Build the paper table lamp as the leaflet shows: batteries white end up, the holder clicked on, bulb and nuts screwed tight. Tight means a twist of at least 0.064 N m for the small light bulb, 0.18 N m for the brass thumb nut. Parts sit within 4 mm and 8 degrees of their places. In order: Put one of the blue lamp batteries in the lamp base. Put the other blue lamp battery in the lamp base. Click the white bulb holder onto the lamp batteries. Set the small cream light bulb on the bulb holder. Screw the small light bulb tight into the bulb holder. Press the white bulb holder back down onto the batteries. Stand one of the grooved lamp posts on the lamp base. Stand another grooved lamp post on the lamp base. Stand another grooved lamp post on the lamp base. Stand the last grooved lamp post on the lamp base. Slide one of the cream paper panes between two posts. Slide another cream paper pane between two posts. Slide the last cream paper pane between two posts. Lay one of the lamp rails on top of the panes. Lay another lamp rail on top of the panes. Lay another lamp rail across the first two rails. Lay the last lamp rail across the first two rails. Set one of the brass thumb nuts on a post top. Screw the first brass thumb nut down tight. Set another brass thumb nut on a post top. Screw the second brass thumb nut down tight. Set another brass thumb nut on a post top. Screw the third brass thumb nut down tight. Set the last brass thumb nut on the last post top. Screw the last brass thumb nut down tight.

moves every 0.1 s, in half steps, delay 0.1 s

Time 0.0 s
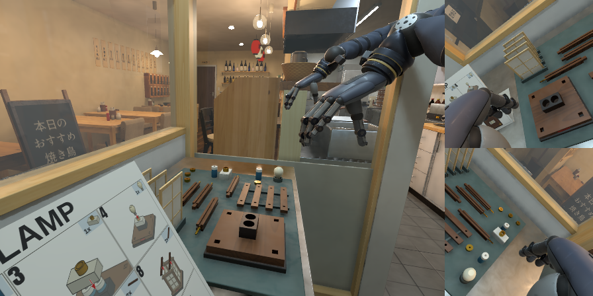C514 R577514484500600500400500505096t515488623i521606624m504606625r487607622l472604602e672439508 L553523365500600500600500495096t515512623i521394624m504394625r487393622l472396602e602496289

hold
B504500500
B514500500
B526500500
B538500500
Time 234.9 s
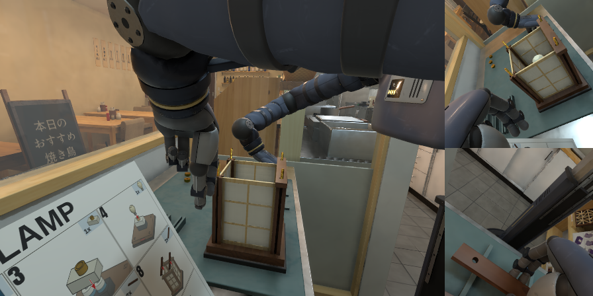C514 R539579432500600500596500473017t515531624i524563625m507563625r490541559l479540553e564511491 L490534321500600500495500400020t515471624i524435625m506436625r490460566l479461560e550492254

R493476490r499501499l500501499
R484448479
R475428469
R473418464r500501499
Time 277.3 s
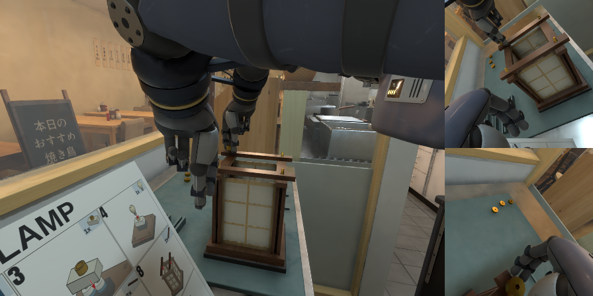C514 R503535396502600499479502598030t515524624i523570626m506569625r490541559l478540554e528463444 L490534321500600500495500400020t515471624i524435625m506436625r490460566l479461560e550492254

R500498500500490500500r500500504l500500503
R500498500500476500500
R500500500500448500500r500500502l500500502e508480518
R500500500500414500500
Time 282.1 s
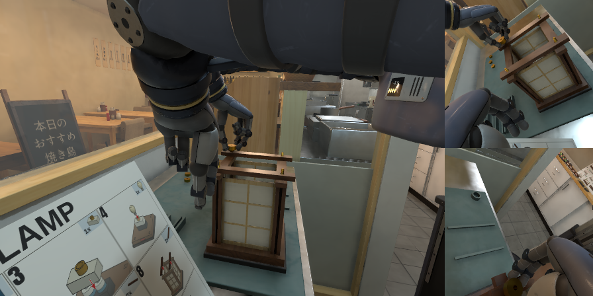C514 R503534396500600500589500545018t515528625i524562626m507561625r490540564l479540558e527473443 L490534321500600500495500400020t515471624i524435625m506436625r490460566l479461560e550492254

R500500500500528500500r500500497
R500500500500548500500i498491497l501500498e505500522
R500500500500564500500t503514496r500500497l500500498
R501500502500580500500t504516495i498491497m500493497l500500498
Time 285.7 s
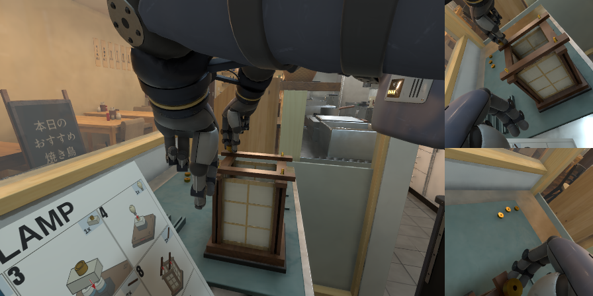C514 R503535396500600500470500595017t515528624i524561626m506559625r490543556l478542551e529460444 L490534321500600500495500400020t515471624i524435625m506436625r490460566l479461560e550492254

Rt500499500i500501500m500501500
Rt500498500i500502500m500502500
Rt500498500i500503500m500503500
Rt500497500i500504500m500504500
R501500502t500495500i500507500m500508500r500498502l500499501
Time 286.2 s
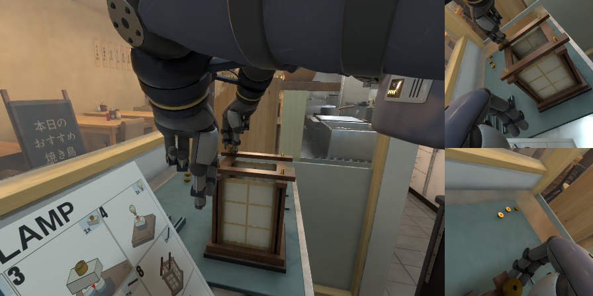C514 R503535396500600500470500595023t515525625i524564626m507562625r490543556l478542551e529460444 L490534321500600500495500400020t515471624i524435625m506436625r490460566l479461560e550492254

Rt500499500r500498506l500499503
Rr500499505l500499503
Rr500500503l501498506
Rr500500502l501499503
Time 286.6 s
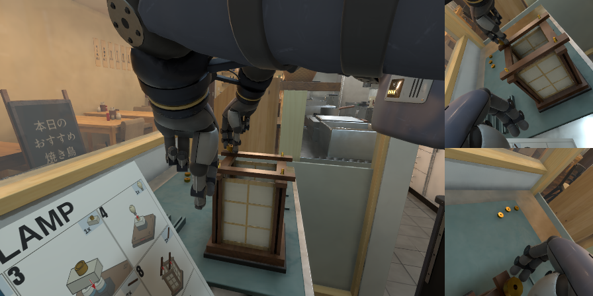C514 R503535396500600500470500595031t515523625i524570626m507569625r490541561l478540554e529460444 L490534321500600500495500400020t515471624i524435625m506436625r490460566l479461560e550492254

R500500500500488500500t500501500i500499500r500500502l500500503
R500500500500472500500r500500502l500500502
R500500500500444500500r500500502e511480530
R501500502500414500500r500500502
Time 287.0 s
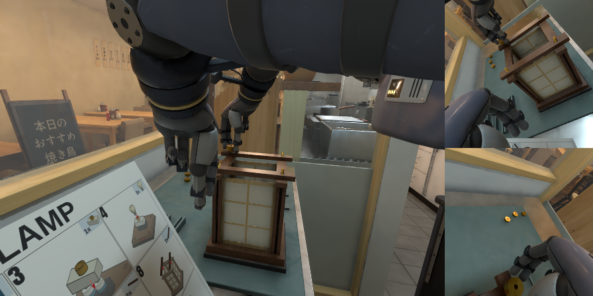C514 R503535396500600500455500589030t515524625i524569626m507569625r490541563l478539558e529459445 L490534321500600500495500400020t515471624i524435625m506436625r490460566l479461560e550492254

R501498502500398500500r500500502l501500501e526476569
R503498501498392501500r500500502
R503500501498392501500e543490591
R501500502500392500500
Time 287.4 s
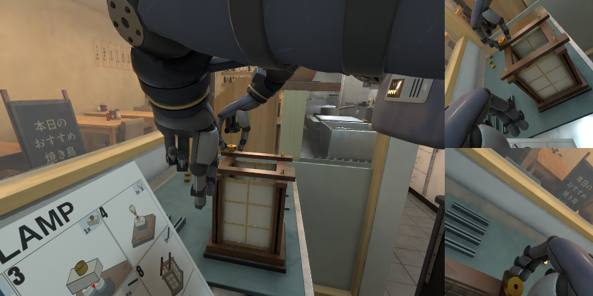C514 R503535396500600500405500532030t515524625i524569626m507569625r490540566l479539559e535455459 L490534321500600500495500400020t515471624i524435625m506436625r490460566l479461560e550492254

R500498500500394500500e551502589
R500500500498398501500e548496568
R500500500497412499500e538482542
R498498501497434499500
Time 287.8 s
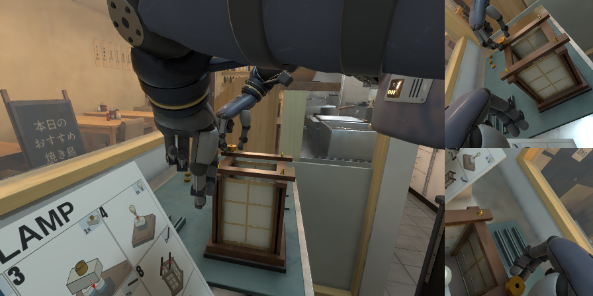C514 R503535396500600501411501455030t515524625i524569626m507569625r490541566l479539560e545454477 L490534321500600500495500400020t515471624i524435625m506436625r490460566l479461560e550492254

R498498501498446501500e516474506
R500500500500450500500
R498498501500452500500e503496501
R496500502498452501500e500536520
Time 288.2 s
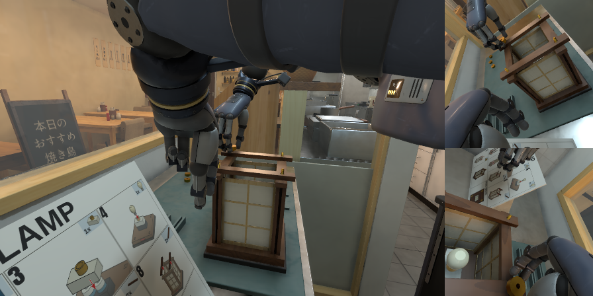C514 R503535396500600501437501422030t515524625i524569626m507569625r490541566l479539560e549448478 L490534321500600500495500400020t515471624i524435625m506436625r490460566l479461560e550492254

R498500501498452501500e499568531
R501500502500452500500e494584527
R501500502500450500500e492580517
R500500500500436500500e486588504
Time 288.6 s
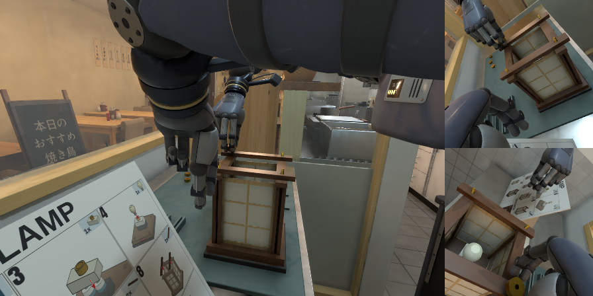C514 R503535396500600500469500405030t515524625i524569626m507569625r490541566l479539560e548461483 L490534321500600500495500400020t515471624i524435625m506436625r490460566l479461560e550492254

R500500500500418500500e476584485
R500502500500406500500
R499500498500398500500
R499500498500392500500e448516422
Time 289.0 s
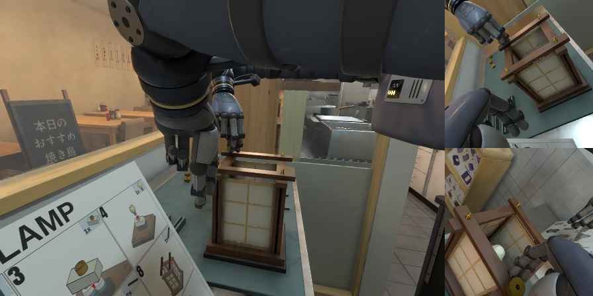C514 R503535396500600500532500405030t515524625i524569626m507569625r490541566l479539560e543477480 L490533321500600500495500400020t515471624i524435625m506436625r490460566l479461560e550493254

R499500498500390500500
R501500497503390501500e451490406
R501502497503392501500
R498500501503392503500e470482413
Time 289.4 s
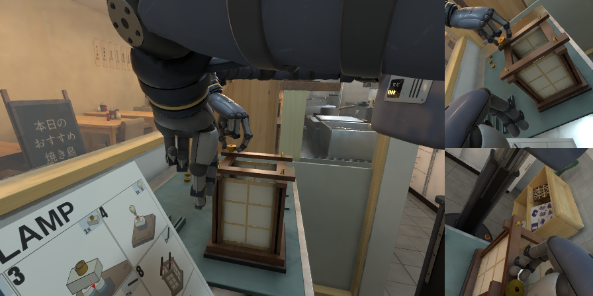C514 R503535396500600499592499460030t515524625i524569626m507570625r490541566l479539560e532479462 L490534321500600500495500400020t515471624i524435625m506436625r490460566l479461560e550492254

R498500501503390503500e476468417
R498498501503400503500e486462434
R500500500503418503500
R501500502503442501500
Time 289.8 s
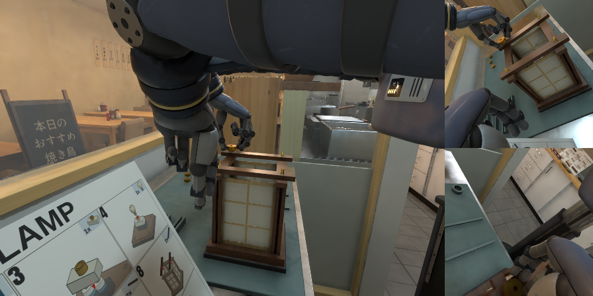C514 R503535396500600499594500535030t515524625i524569626m507569625r490541566l479539560e527474445 L490534321500600500495500400020t515471624i524435625m506436625r490460566l479461560e550492254

R498498501503474501500
R499500503501494502500
R499500503
hold
